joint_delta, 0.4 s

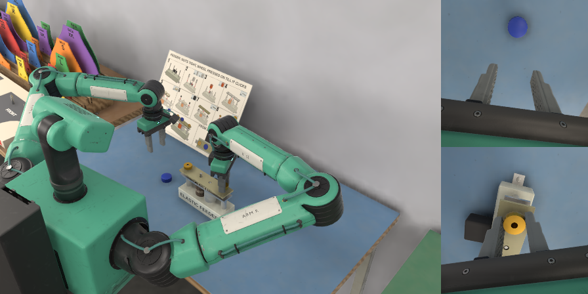R joints 117 46 -102 121 -71 87 -32, 469 -176 992, 1 0 -100, -97 -25 -1, 28. L joints 108 39 -96 111 105 -91 -29, 520 143 985, 0 0 -100, -99 17 0, 46. Torso joints 525. Base. Camera -426 -755 1924, 67 44 -59, 55 -83 0

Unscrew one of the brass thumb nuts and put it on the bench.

R520527513498522528497472 L515448517481525491536500 B500500500
